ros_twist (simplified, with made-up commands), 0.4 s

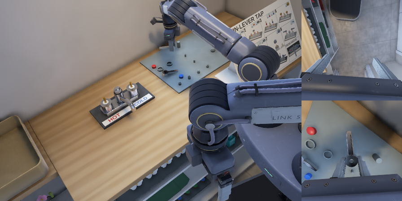R 157 -766 64, 1 0 -100, -58 -81 -1, 29. L 427 127 382, 0 0 -100, 0 100 0, 110. Base. Camera 591 428 974, -15 -69 -71, -93 35 -14

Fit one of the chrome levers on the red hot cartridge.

right_twist: {linear: {x: 0.170, y: 0.092, z: 0.102}, angular: {x: 0.01, y: -0.07, z: 0.37}}
right_gripper: {position: 0.020}
left_twist: {linear: {x: 0.000, y: 0.000, z: 0.000}, angular: {x: 0.00, y: 0.00, z: 0.00}}
left_gripper: {position: 0.110}
cmd_vel: {linear: {x: 0.000, y: 0.000}, angular: {z: 0.000}}
